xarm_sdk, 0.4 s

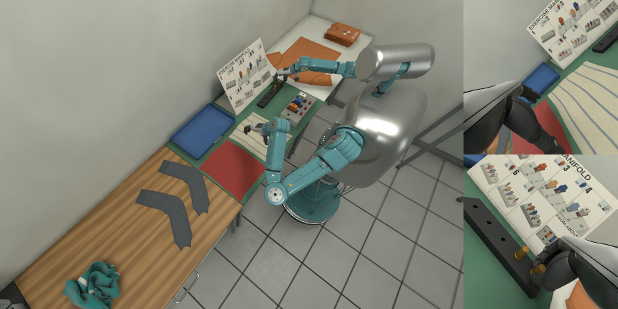R 597 -272 42, 8 1 -100, 98 17 8, 8, tips 15 35 123, 24 58 125, 5 58 125. L 425 259 158, 0 0 -100, -100 0 0, 96, tips 15 12 123, 21 -106 124, 4 -106 125. Base. Camera 141 807 1064, 31 -37 -87, -78 -62 -1
right.set_servo_cartesian([596.6, -272.0, 42.0, 175.2, 0.1, 100.0])
right.set_gripper_position(71)
right.move_thumb(15.4, 35.0, 123.3)
right.move_index(23.9, 58.2, 124.8)
right.move_middle(5.5, 58.0, 124.5)
left.set_servo_cartesian([424.8, 259.3, 158.4, -180.0, 0.0, -90.0])
left.set_gripper_position(850)
left.move_thumb(15.2, 12.0, 123.1)
left.move_index(21.2, -105.6, 124.2)
left.move_middle(4.1, -106.2, 125.3)
base.move(0.0, 0.0, 0.0)

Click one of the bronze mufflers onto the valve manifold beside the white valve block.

right.set_servo_cartesian([597.0, -272.3, 59.3, 175.3, 0.1, 100.0])
right.set_gripper_position(0)
right.move_thumb(16.8, 51.4, 117.9)
right.move_index(22.2, 49.8, 121.9)
right.move_middle(5.4, 49.3, 120.5)
left.set_servo_cartesian([425.2, 259.2, 158.2, -180.0, 0.0, -90.0])
